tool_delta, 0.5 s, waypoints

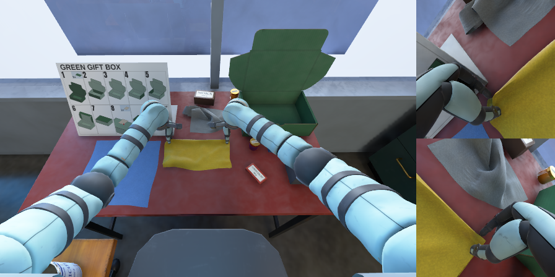R 79 643 458, 0 94 -34, -1 34 94, 10, tips 13 23 105, 13 56 105, 5 37 61. L -163 643 459, 1 95 -31, 1 -31 -95, 10, tips 12 -23 104, 13 -55 105, 5 -37 59. Base. Head 0 52. Camera 1465, 0 81 58, 100 0 0

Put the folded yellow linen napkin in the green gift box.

R500501498500500500501t500499500i500501500m500500502 L500499497500500500503t500501500i500498500m500500502 B500500500
